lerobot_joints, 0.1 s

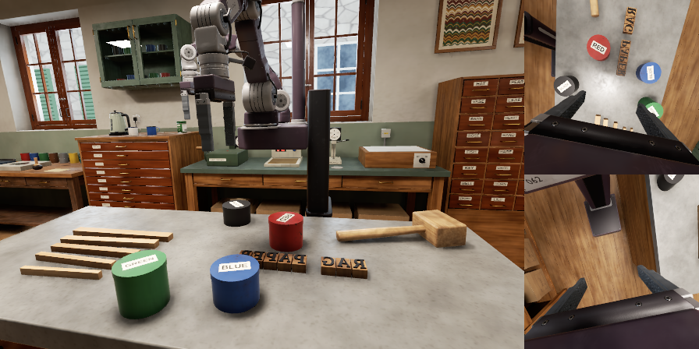R joints -30 25 82 0 73 30, 405 17 345, 0 0 -100, 0 100 0, 110. L joints 87 23 102 -2 55 -90, 75 559 279, -2 1 -100, 8 100 1, 110. Torso joints 888. Camera -156 1148 339, 22 -95 -21, -98 -21 -3
{"right_j1.pos": -30.5, "right_j2.pos": 25.1, "right_j3.pos": 82.3, "right_j4.pos": 0.0, "right_j5.pos": 72.7, "right_j6.pos": 30.5, "right_grip.pos": 100, "left_j1.pos": 86.8, "left_j2.pos": 22.6, "left_j3.pos": 101.9, "left_j4.pos": -1.6, "left_j5.pos": 54.7, "left_j6.pos": -90.5, "left_grip.pos": 100, "t1.pos": 888.0}

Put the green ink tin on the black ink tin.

{"right_j1.pos": -30.5, "right_j2.pos": 25.1, "right_j3.pos": 82.3, "right_j4.pos": 0.0, "right_j5.pos": 72.7, "right_j6.pos": 30.5, "right_grip.pos": 100, "left_j1.pos": 83.6, "left_j2.pos": 28.5, "left_j3.pos": 98.2, "left_j4.pos": -4.6, "left_j5.pos": 50.1, "left_j6.pos": -93.4, "left_grip.pos": 100, "t1.pos": 887.9}
